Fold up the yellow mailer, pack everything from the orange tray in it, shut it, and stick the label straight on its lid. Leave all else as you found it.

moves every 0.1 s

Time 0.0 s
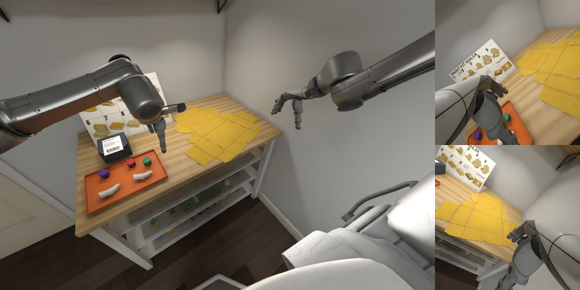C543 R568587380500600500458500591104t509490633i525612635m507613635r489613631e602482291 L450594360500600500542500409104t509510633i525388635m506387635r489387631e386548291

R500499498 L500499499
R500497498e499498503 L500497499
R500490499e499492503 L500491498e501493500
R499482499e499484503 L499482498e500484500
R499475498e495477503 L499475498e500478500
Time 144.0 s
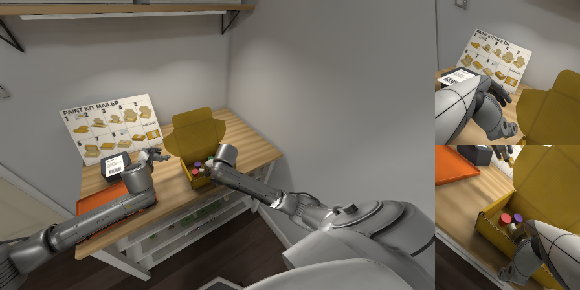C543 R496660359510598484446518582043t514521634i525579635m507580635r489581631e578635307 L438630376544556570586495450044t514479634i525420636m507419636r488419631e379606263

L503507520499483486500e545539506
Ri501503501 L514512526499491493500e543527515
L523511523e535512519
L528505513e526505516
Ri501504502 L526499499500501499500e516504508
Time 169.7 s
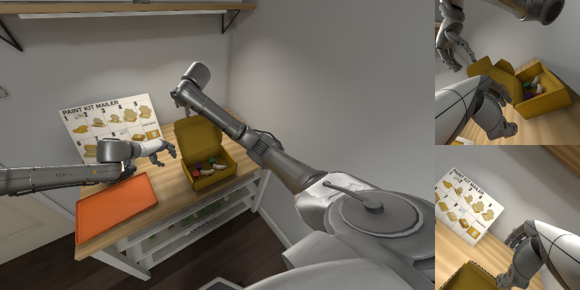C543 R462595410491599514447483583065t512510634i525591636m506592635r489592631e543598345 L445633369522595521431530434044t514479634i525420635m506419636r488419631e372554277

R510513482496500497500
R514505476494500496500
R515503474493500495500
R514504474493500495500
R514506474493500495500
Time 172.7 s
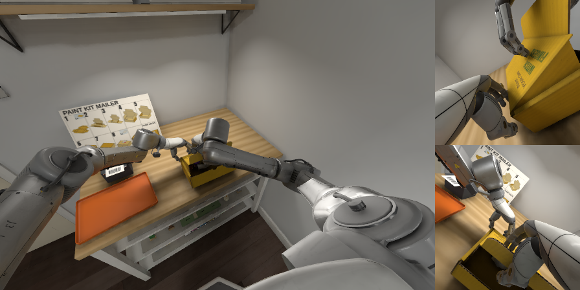C543 R482629369500600500447500585058t512511634i525585635m506585636r489586631e574616330 L458653392522597504420521444045t514479634i527417636m506419636r488419631e412572301

Rt498486499 Li500501500
Rt499494499i500503500
Rt500501500 Li499502500
Rt501504500 Li499502500
Rt501506501 Li499502499
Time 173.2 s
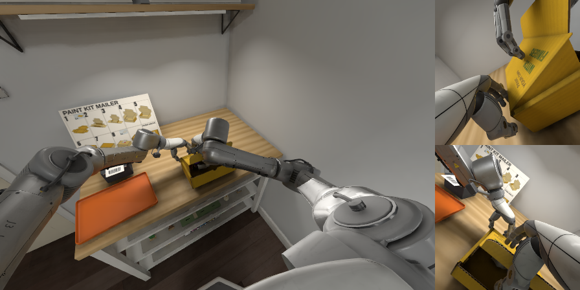C543 R482629369501600499447501585075t511501633i525592635m507591635r489592631e574616330 L458653392522597504420520444045t514479634i526418636m506419636r488419631e411572301

Rt501507501 Li499502499
Rt501507501 Li499502499
R499499499t501507500
Rt501507500
hold
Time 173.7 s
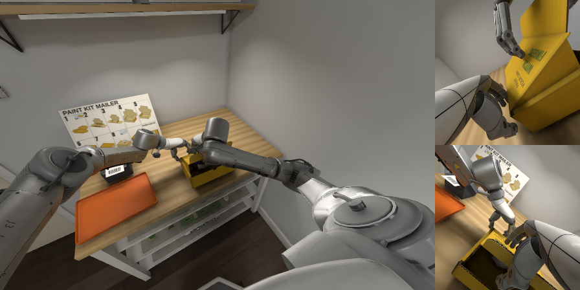C543 R482629369500600499447501585066t512510633i525592635m507591635r489592631e574616330 L458653392522597504420520444044t514479634i525420635m506419636r488419631e411572301

Rt501504501 Li500500501
Rt501504501
Rt500499501i500503500m500504500r500504500 L499499499
Rt499494500i500507500m500507500r500507500 L498499500i500501500
Rt498489500i500510500m500510500r500510500 L498499501
Rt498487499i500510500m500510500r500510500 L498499502e508514498
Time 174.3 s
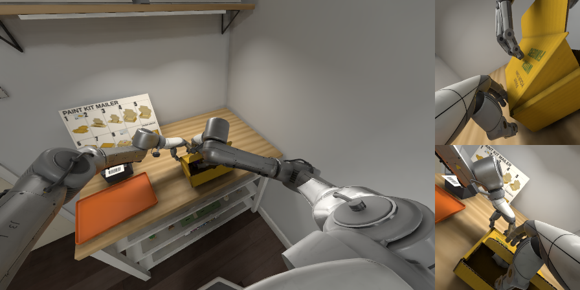C543 R482629369500600499447501585083t511501634i525601635m507600635r489601632e574616330 L457653393522597504420520444044t514479634i524420636m506419636r488419631e412573301

R499497501t498489499m500506500 L498499502
R499492502 L497499501
R498487503 L497499501
R498485503 L498499501
R498484503t500502501 L499499500
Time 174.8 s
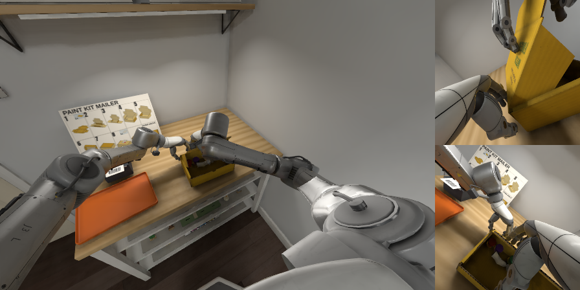C543 R482624370501600499447501585096t509493633i525605635m507604635r489605632e573614331 L456654395522597504420520444044t514479634i525420636m506419636r488419631e416577301

R498483502t501504501
R498483500 L499498497
R498482500t501503500
R498477501
R498471501
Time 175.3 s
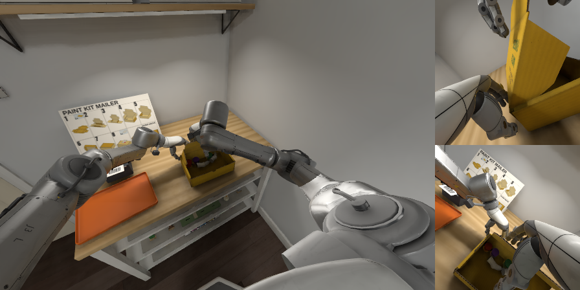C543 R481615371500600499447501585091t510497634i525605635m507604635r489605632e570610335 L456654395522597504420520444044t514479634i525420636m506419636r488419631e417578301

R498466501
R498465501e493476517
R499467500e500468519
R499470500e504466518
R499478500e503475512
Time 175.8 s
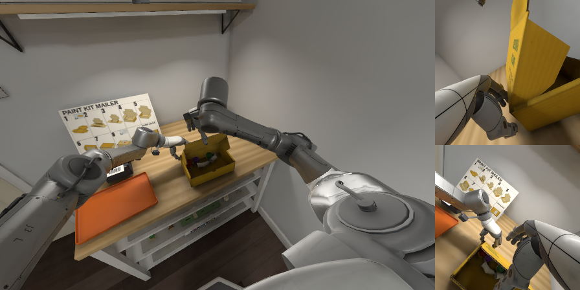C543 R481599372501600500447501585091t510497634i525605635m507604635r489605632e569596344 L456654395522597504420520444044t514479634i525420636m506419636r488419631e417578301

Re501487506
R500497499
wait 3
R499499498
hold
hold
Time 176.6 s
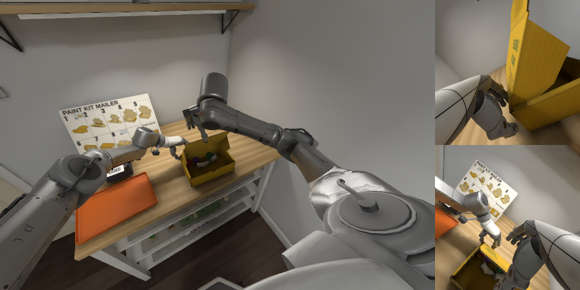C543 R481598372501600499447501585091t510497634i525605635m507604635r489605632e569593345 L456654395522597504420520444044t514479634i525420636m506419636r488419631e417578301

R502499496504500502500t500501500i500499500m500499500 L486496490501498499500
R505499495508500505500t501504500i500496500m500496500r500496500 L472493482503497498500
R506499494509500506500t501507500i500492500m500492500r500493500 L461489477504496498500
R506499495509500506500t502509500i500490500m500490500r500490500 L460488474505496497500
R507501496509500505500t502510500i500490500m500490500r500490500 L465488468505495496500
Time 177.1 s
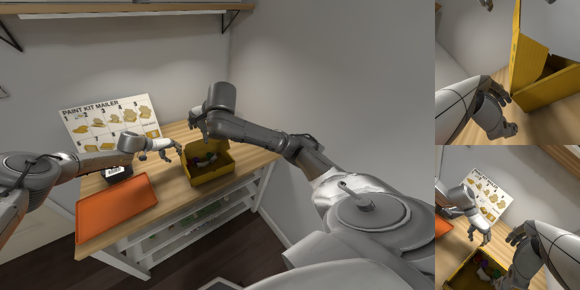C543 R483597371493599511447487584076t511504634i525597635m507596635r489598632e575597342 L443650388524597510423525441044t514479634i525420636m506419636r488419631e395569294

R507501496509500505500t502511500i500490500m500490500r500490500 L477488461506495495500
R507501496509500506500t502511500i500490500m500490500r500490500 L498488454507494495500
R507501496509500506500t500500501i500498500m500499500 L516488449508493494500
R507501495509500505500t500509499i499494499m500497499r500493500 L526488446508493494500
R507501496509500505500t500499500i500498500m500498500r500499500 L528489448508493494500
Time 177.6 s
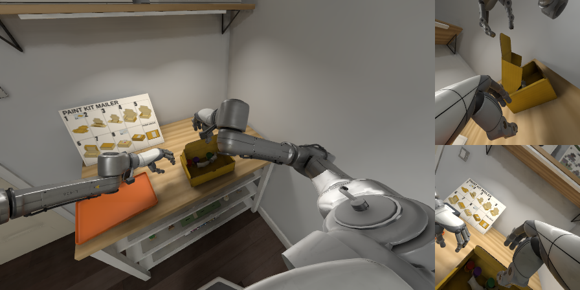C543 R486598371484595527449469580054t513516634i525585635m507586635r489584632e584603335 L443644366530592526433539437044t514479634i525420636m506419636r488419631e368575270

R507502496509500506500t501503500i500495500m500495500r500497500 L529492454507493495500
R507502497509500506500t500501500i500499500m500500501 L531496463506494495500
R507501497509500506500t501518497i499492499m500497499 L533503481504497496500
R507501497508500506500t500501500i500499500m500499500 L532510497
R507502497508500506500t500501500i500499500m500498500 L524513505
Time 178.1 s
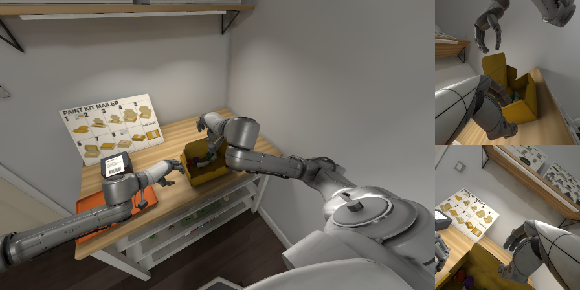C543 R489598370474587541453452574036t515527633i524578635m506582635r489581632e591610327 L458643353533587536442549435044t514479634i525420636m506419636r488419631e367595257

R507502497509500506500t499494501i501503500 L514514503
R506502496509500506500i500502500 L506513501
R505501495509501505500 L503512499
R504501497506501503500 L501508499
hold
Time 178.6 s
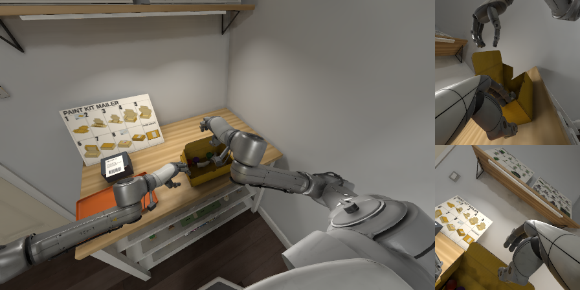C543 R492599369468578553458438566043t514522634i524581635m506581635r489581632e596618317 L461648354534587537442550436046t514479634i525417636m506418635r488419631e371601258

R500500501 Lm501502500
hold
Li500504500
Lm500503501
Li500504499
R501499500 Li500505499
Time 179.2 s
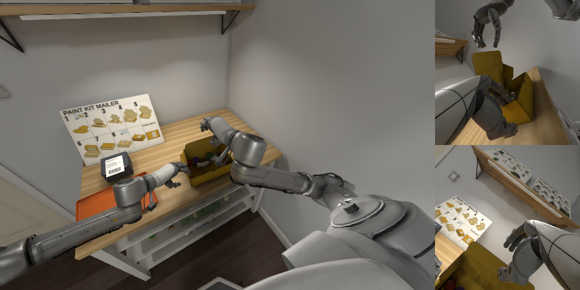C543 R492599369467578553458437566043t514522634i524581635m506581635r489581632e596618317 L461648354534586537442551436045t514479634i525418636m506418635r488419631e371602257

Lm501503501
hold
hold
R498506503t500503500i500498500m500497500r500496500 Li499505500m500503501
R496513507500499501500t501504500i500497500m500495500r500494500e501503496 L501506498
R495516509501499501500i500497500m500495500 Li499506499
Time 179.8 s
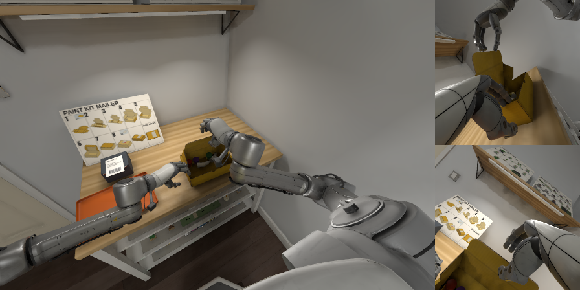C543 R491602372467578553458437566037t514524634i524578635m506577635r489577632e596618316 L461648354534586538442551436045t514479634i525418636m506419635r488419631e371602257

R496516509t501503500i500497500m500495500r500494500
R496515509t500503500i500497500m500495500r500494500
R496513508501500501500t500503500i500497500m500495500r500494500
R498508504t500503500i500497500m500495500r500494500 Li499506499m501503501
R500503501t501503500i500497500m500495500r500494500
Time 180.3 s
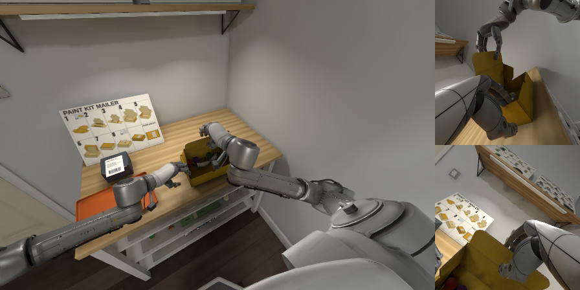C543 R489609375466577554459436565027t515529634i524574635m506569635r489567632e595622312 L461648354534586538442551436044t514479634i525419635m506419635r488419631e371602257

Rt501503500i500497500m500495500r500494500
Rt501504500i500497500m500495500r500494500 Li499506499
Ri500497500m500495500r500494500
Rt501504500i500497500m500495500r500494500
Ri500497501m500495500r500495500 Li499507499
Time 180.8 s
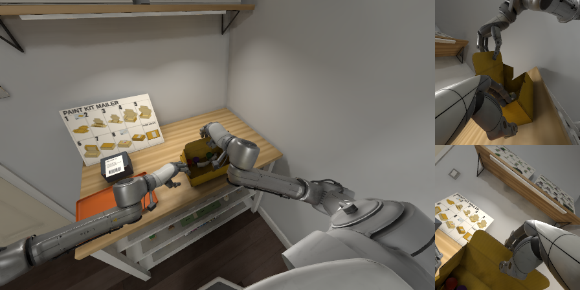C543 R489609376466577554459436565015t516534634i524569635m506561635r489558632e595622312 L461648354534586538442551436044t514479634i525419635m506419635r488419631e371602257

Rt501504501i500497501m500495500
Rt501504500i500496500m500495500
Rt501505500i500494500m500496500
Rt501505500i500494500
R500500499501500501500t501504500i500494500
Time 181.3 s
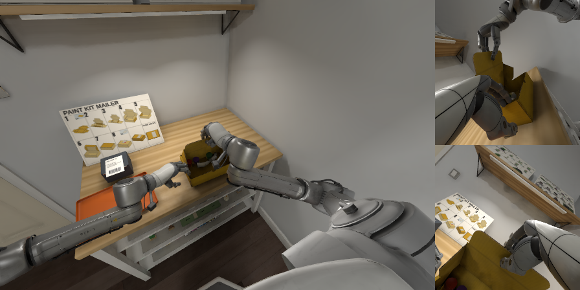C543 R489608376466577554459436565003t517540635i524562636m506556636r489556632e595622312 L461648354534586538442551436044t514479634i525419635m506420635r488419631e371602257

R502505495507500505500t500499500i500494500
R505510490514500509500t500502499r500499500 Li499507499m501502501
R506514488517500511500t501511497i499495498m500496498r500496500
R505514490518500512500t502521492i498491495m500493496e487541430
R502512495517500511500t503526489i498488493m499491495r500495498
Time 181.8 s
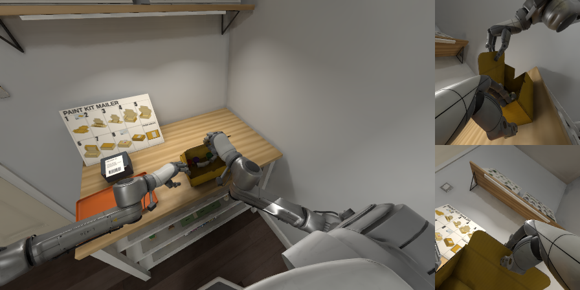C543 R491612372455554571471416546000t517542634i524557635m507556636r489555633e593636290 L461648354534586538442551436044t514479634i525419635m506420635r488419631e371602257

R499510501515500509500t503525489r500493497
R494504510510500506500t502524491i498488495r500492496 Li499508499
R490498517t502523491
R487495524502499502500t502523491 Lm501502500
R487495525501499502500t502523490i498489495
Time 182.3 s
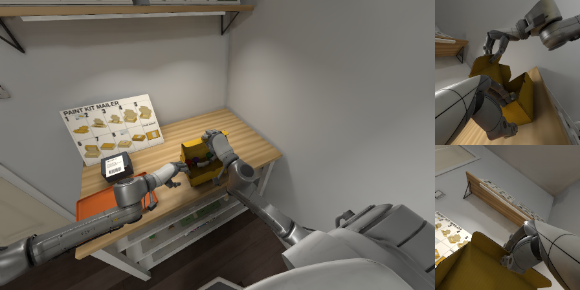C543 R487610379451541577477409534000t517542634i524556635m506556635r488554632e579645279 L461648355534586538442551436044t514479634i525419636m506420635r488419631e371602258

R487496525t502524490e482500520
R487497524500501502500t502524490r501493497e482499520
R487500524t502524490e479500517
R487501524500500501500t502524490i498490496
R486503524t502524490 Li499508498
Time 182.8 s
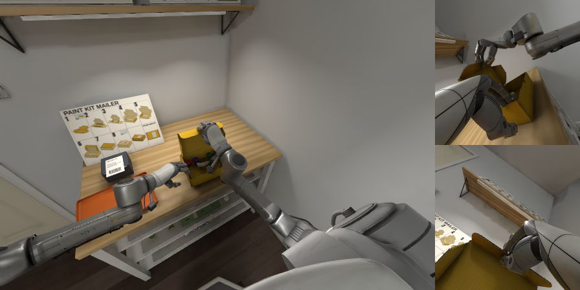C543 R482608391451539578478408532000t517542634i524556634m506556635r489554632e570645288 L461648354534586538442551436044t514479634i525419636m506419635r488419631e371602258

R486505524500500501500t501524490
R487506523500500501500t501524490i499490496 Lm501501501
R488507521500500501500t501524490
R492506513t501524490r500492496
R497504503499500501500t501524490
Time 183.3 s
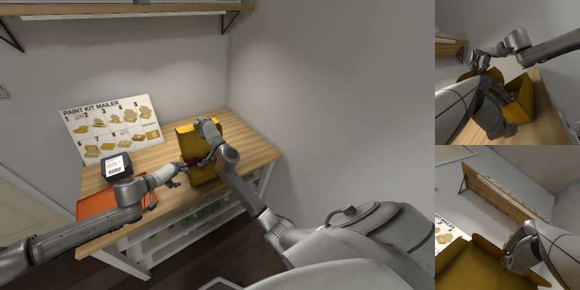C543 R477609400451537579479407531000t517542634i524556635m506556635r488555632e556646290 L461648354534586538442551436044t514479634i525419635m507420635r488419631e372602257

R504501490t501524490i498491496 Li499509499
R509499481498500500500t501524490e532497501
R511499476497500499500t501524490r501492496e545493505
R512500475496500499500t501525489e544491505
R512501475496500499500t501525489
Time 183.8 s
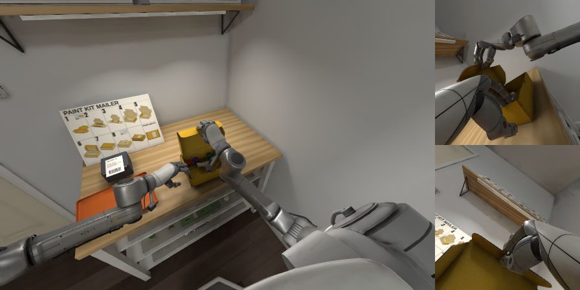C543 R482608390451540578478408533000t517542634i524556634m506556635r488554632e570644290 L461648354534586538442551436044t514479634i525419636m507419635r488419631e371602257

R510501478496500498500t500525490
R506502486t500525490
Rt500525489 Lm501501501
Rt500525489
Rt500525489i499492497
R500500500500500500500t500525489
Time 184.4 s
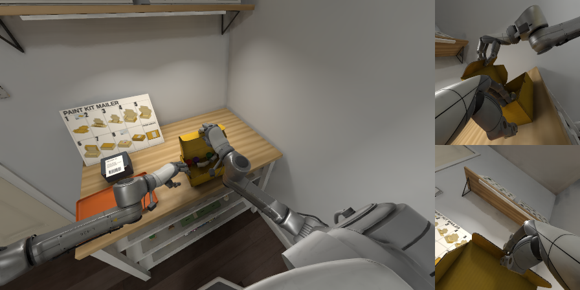C543 R484608385452543577476410535000t517542634i524556634m506556635r488554632e579642290 L461648354534586538442551436044t514479634i525419636m507419635r488419631e371602257

Rt500525489 Li498510498
Rt500525489
Rt500524489
R500499500500500500500t500524489
Rt499524489 Lm501500502
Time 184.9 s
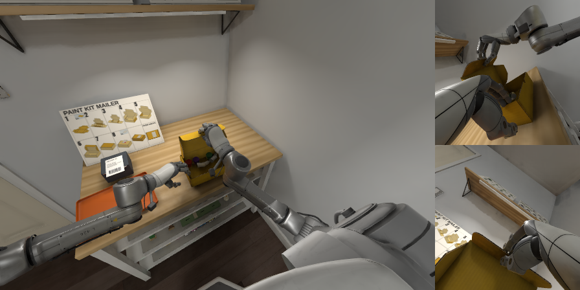C543 R484608385452542577476409534000t517542634i524556635m506555635r488554632e579642290 L461648354534586538442551436044t514479634i525419635m506420635r488419631e371602257

Rt499525489 Li499510498
Rt499524490
Rt499523491i499493497
Rt499511496i499496498m500496498r500497498 L497500497
Rt500500499i499500500m500500501r500501500 L491489496
Rt500499500i500501500m500501500 L481483503497502502500
Rr500501500 L472483516495505504500i500497501m499500499
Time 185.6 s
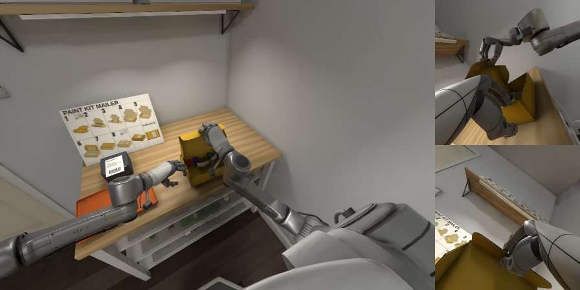C543 R485608385452542577476409535001t517540634i524557635m506556636r488555632e579642290 L458644354533587536441549436039t514479634i524428634m507419637r488419631e368595258

R504500493498500500500i500501500m500501499r500501500 L466488529492508505500i501492502
R509498483497500500500t500499500i500502500m500502500r500502500 L461491539491509506500m499500499
R512495476497500499500t499495500i500506500m500506500r500505500 L463493546493510505500i501496500m500500499
R512491473497500499500t499491500i500510501m500511500r500508499 L471497550497510504500i500498500
R505483480491500495500t498490500i500512501m500513500r500513500 L482503552500511503500
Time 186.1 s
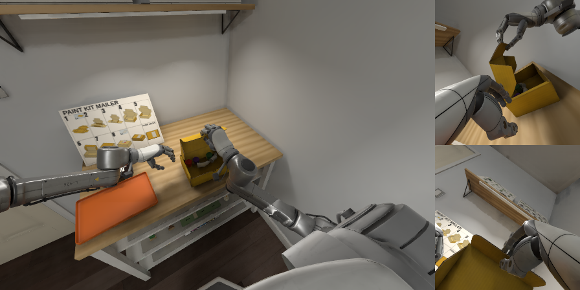C543 R488607378453545575475411538009t516537634i524562635m506561635r488559632e587639287 L442641371531593522429538441043t514479634i525420635m506420635r488419631e374566279

R495477493481501489500t498490500i501511500m500512500r500515500 L491510552501511502500
R487476504473502483500t498490500i501511500m500511500r501514500e501440596 L506512546502508502500
R483477507471502480500t498489500i500511500m500510500r501512500e479438594 L522513536501504501500
R481478509471501480500t498489500i500511500m500511500r500512500e464440582 L531514524
R480481511471501480500t498489500i500511500m500511500r500511500 L532514515
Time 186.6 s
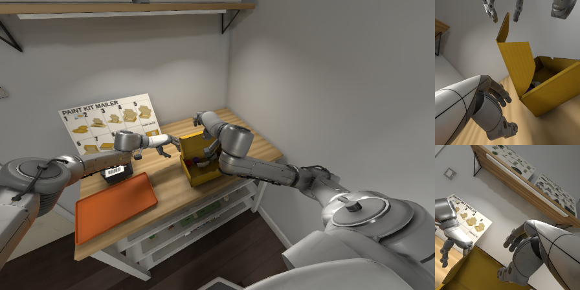C543 R484598376468579552460439568045t514520634i525581635m506581635r489581631e585614326 L444647393532593518420537452044t514479634i525419635m507420635r488419631e403576296

R480489518470501480500t499491500i500509500m500509500r500510500 L528515509
R480499524471500481500t499495500 L524517505
R480505526473500483500 L516513501
R482507525475500485500 L508506498
R487505517482500490500
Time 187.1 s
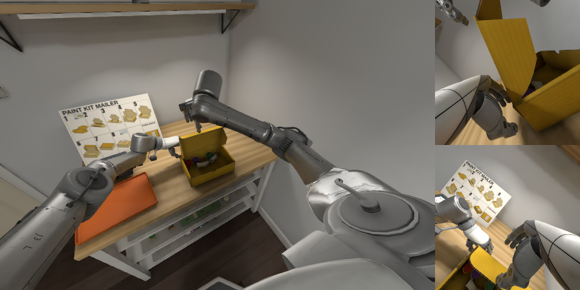C543 R475598387500600501449499586066t512510634i525591635m506591635r489592631e563592347 L456654398532593518420536452044t514479634i525419635m507420635r488419631e418587298

R493502506
hold
R501500498
hold
hold
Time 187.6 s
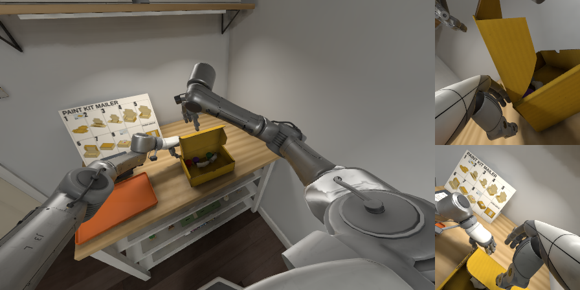C543 R474599389504600494449507586066t512510634i525591635m506591635r489592631e559590349 L456654399531593518421536451044t514479634i525419635m507420635r488419631e418587298

hold
hold
R498500498
hold
hold
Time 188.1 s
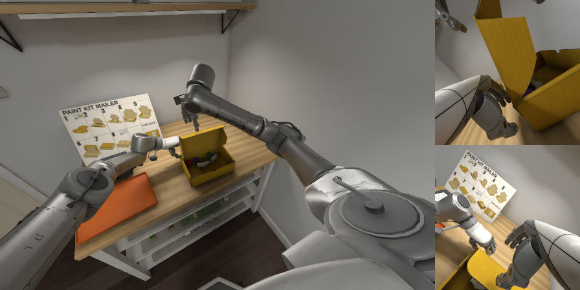C543 R473599389503600494449507586066t512510634i525591635m506591635r489592631e559590349 L456654399531593518421536451044t514479634i525419635m507420635r488419631e419587298

hold
R501508496499500499500
R503517493498500498500
R505521489497501498500
R506520486497501498500
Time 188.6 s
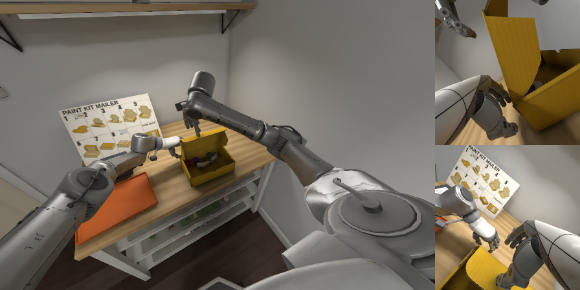C543 R475605387505600492450510586066t512510634i525591635m506591635r489592631e560593347 L456654399531593518421536451044t514479634i525419635m507420635r488419631e419587298

R506520485497500498500t500501499
R506520486
R506521487498500499500
R506522488
R504523489
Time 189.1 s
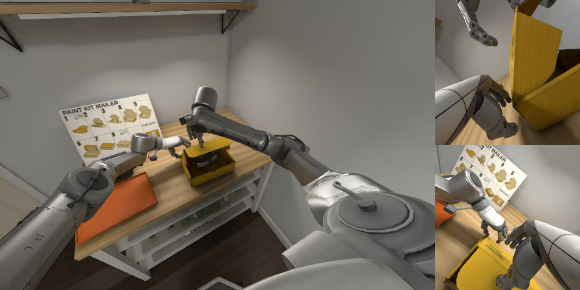C543 R478617380507599488450515585067t512509633i525591635m506591635r489592631e564599343 L456654399531593518421536451044t514479634i525419635m507420635r488419631e419587298

R503523490499500499500
R502523490500500500500t500503501
R502521490502500501500
R503520489508500505500t501505501
R504517488512500507500t501505500e522519482
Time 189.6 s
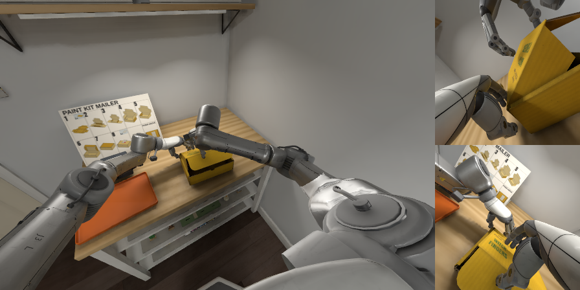C543 R479628375504600494450508586066t512509634i525591635m506591635r489592631e569607338 L456654399532593518421536451044t514479634i525419635m507420635r488419631e419587298

R504511491510500506500
hold
R499500499 L500498496
hold
hold
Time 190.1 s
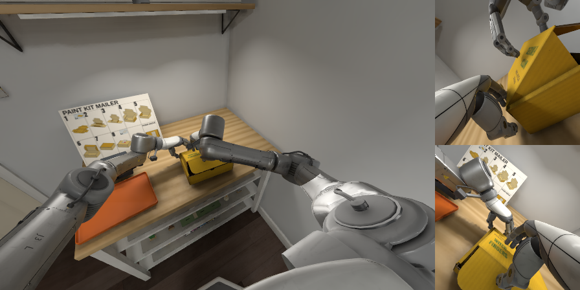C543 R480630374501600500450501586066t512510634i525591635m506591635r489592631e574610334 L456654399531593518421536451044t514479634i525419635m507420635r488419631e419587298

R499492500504500502500
R499484501508501505500 Li501500500
R499481500510502506500
R500481499511502507500
R501483496513502508500
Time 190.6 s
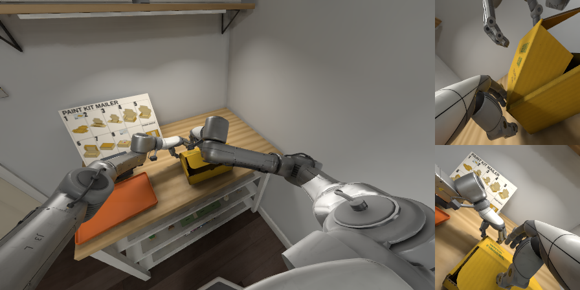C543 R479622375492599514452484586063t512512634i525591635m506591635r489592631e576611333 L456654399532593518421536451044t514479634i525419635m507420635r488419631e419587298

R503485492515501508500
R505489488516500508500
R506493486515500508500t500499500
R507499485513500507500t500498500
R506503485510500506500
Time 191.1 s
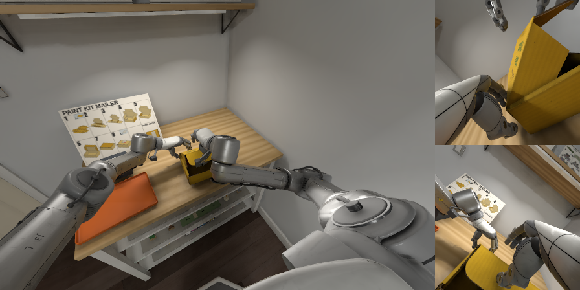C543 R482618371480590538457457579063t512513634i525591635m506591635r489592631e583618323 L456654399532593518421536451044t514479634i525419635m507420635r488419631e419587298

R504503489506500504500t500497500
Re504501496
Rt500497500 Li499500500
hold
Rt500498500
hold
R500498498
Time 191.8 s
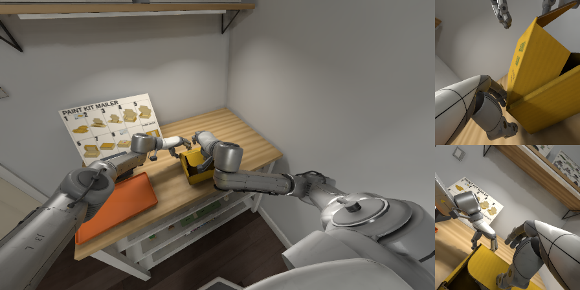C543 R482619369478588541458453578065t512510634i525591635m506591635r489592631e585620320 L456654399531593518421536451044t514479634i524419635m507420635r488419631e419587298

Li501500500
hold
R500499499
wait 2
R502501494
R503504491
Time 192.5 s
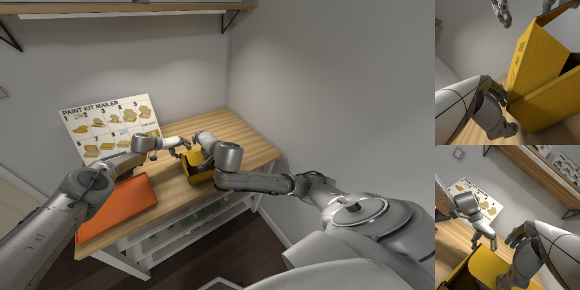C543 R483619369478588541458453578066t512510634i525591635m506591635r489592631e586620320 L456654399531593518421536451044t514479634i525419635m507420635r488419631e419587298

R502508492
R500511496500500499500 Li499500500
R499512499499500499500
R499513501498500499500
R498512502497500499500
